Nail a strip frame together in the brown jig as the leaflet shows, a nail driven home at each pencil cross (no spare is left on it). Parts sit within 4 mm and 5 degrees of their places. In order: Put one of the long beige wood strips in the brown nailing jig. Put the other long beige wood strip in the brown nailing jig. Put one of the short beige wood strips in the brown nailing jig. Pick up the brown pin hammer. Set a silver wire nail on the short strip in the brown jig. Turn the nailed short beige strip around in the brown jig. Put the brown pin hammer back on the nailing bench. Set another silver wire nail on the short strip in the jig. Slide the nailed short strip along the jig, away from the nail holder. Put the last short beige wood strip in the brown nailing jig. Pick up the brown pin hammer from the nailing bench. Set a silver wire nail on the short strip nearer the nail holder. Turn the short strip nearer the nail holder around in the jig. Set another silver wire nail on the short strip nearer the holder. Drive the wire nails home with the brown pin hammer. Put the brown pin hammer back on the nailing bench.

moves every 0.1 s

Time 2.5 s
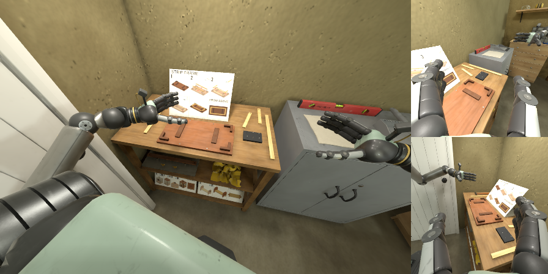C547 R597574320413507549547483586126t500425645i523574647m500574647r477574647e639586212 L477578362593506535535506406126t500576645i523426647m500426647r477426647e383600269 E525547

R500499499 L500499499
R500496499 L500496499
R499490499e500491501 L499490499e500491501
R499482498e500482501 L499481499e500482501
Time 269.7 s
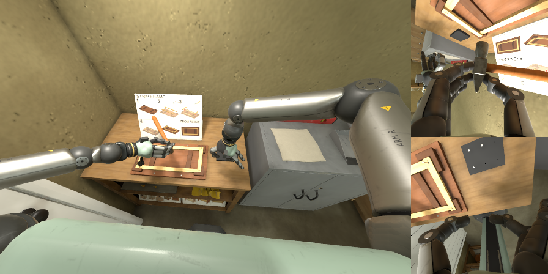C552 R525651333490599498595509470031t500475629i523603629m500524631r477603629e593546310 L459632343571548552438507578013t500513644i523482645m500482645r477469647e363557258 E505552

R481504496496521508500e503515499
R481504497494523509500e505518498
R480503497493525510500e506517497
R479503497492527510500
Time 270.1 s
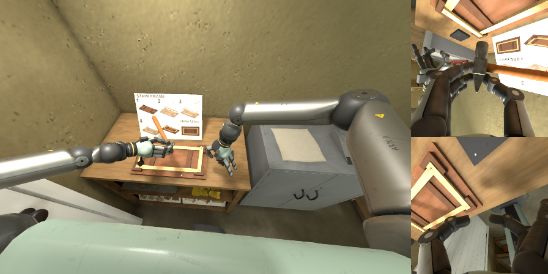C552 R516653332477597495578516439031t500475629i523603629m500524631r477603629e595552309 L459632343571548552438507578013t500513644i523482645m500482645r477469647e363557258 E505552

R478502498491529510500
R478503499489531510500
R478501501487533511500
R479500502485535511500
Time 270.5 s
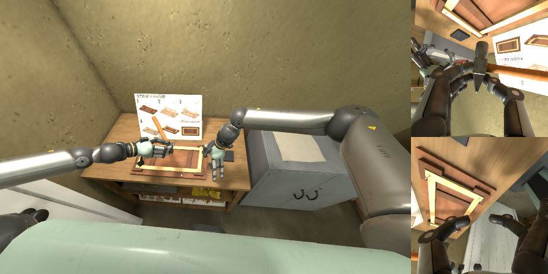C552 R506654332460592494540512409031t500475629i523603629m500524631r477603629e598563306 L459632343571548552438507578013t500513644i523482645m500482645r477469647e363557258 E505552

R481500503483536511500e507523492
R483499505481536512500e507522491
R485499507480537512500e508524489
R488499509478537511500e507525488
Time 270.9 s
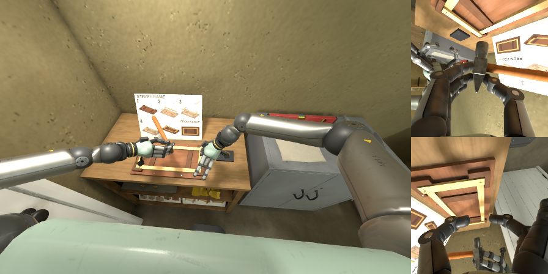C552 R497654335443582497486486402031t500475629i523603629m500524631r477603629e601573302 L459632343571548552438507578013t500513644i523482645m500482645r477469647e363557258 E505552

R491500510477537512500e507526487
R494500512476537512500e508525485
R498501513474537512500e507525484
R502501515473537513500e507523484
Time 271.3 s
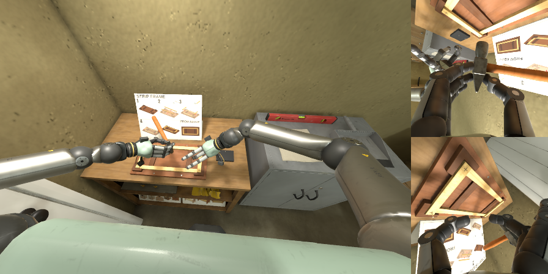C552 R493654341430571504444448435031t500475629i523603629m500524631r477603629e605583296 L459632343571548552438507578013t500513644i523482645m500482645r477469647e363557258 E505552

R505503515472536513500e507522483
R508504516472535513500e507522482
R512505516472535514500e507521481
R515506516472534514500e507519480
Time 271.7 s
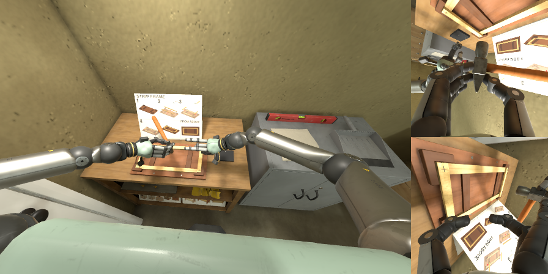C552 R496655348422561516438421497031t500475629i523603629m500524631r477603629e608592289 L459632343571548552438507578013t500513644i523482645m500482645r477469647e363557258 E505552

R519507516472533515500e507518480
R521509515473531515500e506517481
R523510514474530515500e506516481
R525510513475528514500e505514481
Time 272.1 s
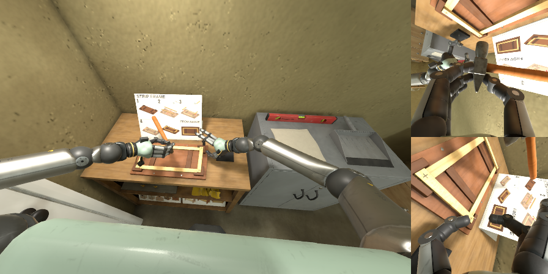C552 R505659356420553530468422554031t500475629i523603629m500524631r477603629e611600280 L459632344571548552438507578013t500513644i523482645m500482645r477469647e363557258 E505552

R526511511476526514500e505513482
R526510510478525514500e505511482
R527511508480524514500e505510482
R527511507482522513500e504509484
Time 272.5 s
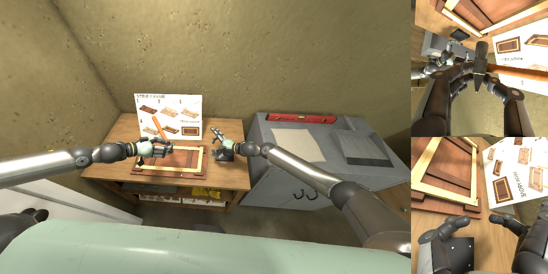C552 R516664361423549542508443582031t500475629i523603629m500524631r477603629e613605272 L459632344571548552438507578013t500513644i523482645m500482645r477469647e363557258 E505552

R526512505482521513500e504508485
R525510505484519512500
R523508504487516510500
R521508502488515509500
